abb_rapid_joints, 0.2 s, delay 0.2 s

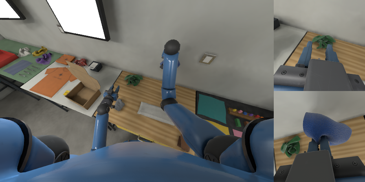R joints -5 40 106 -20 -109 18, 678 -240 1228, 58 -27 -76, -44 -90 -1, 9. L joints -1 -16 125 16 -34 -16, 539 172 1067, 95 -17 -24, -18 -98 -1, 37. Torso joints 748. Base. Head 0 56. Camera 102 0 1662, 56 0 -83, 0 -100 0
T_ROB_R: MoveAbsJ [-4.5,39.7,106.3,-19.7,-108.6,18.3], vmax, fine, tool0;
T_ROB_R: g_MoveTo 9.4;
T_ROB_L: MoveAbsJ [-1.1,-16.4,125.3,16.0,-34.2,-16.3], vmax, fine, tool0;
T_ROB_L: g_MoveTo 36.8;
Set_torso [747.8];
Set_base [0.0,0.0,0.0];
Set_head [0.0,56.0];

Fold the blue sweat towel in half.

T_ROB_R: MoveAbsJ [-13.2,37.2,113.4,-22.3,-100.7,14.9], vmax, fine, tool0;
T_ROB_R: g_MoveTo 4.6;
T_ROB_L: MoveAbsJ [-5.4,-17.6,124.3,9.3,-27.3,-9.5], vmax, fine, tool0;
Set_base [0.2,0.0,0.0];
